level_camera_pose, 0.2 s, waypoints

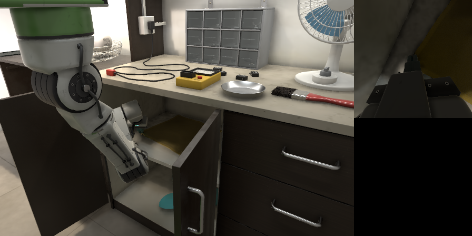R -203 578 1125, 2 79 62, 100 0 -3, 2. Camera 1018, -1 41 91, 100 2 0
R449645531502579562600500497002

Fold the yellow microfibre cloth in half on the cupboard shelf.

R451641529504579562600500493001
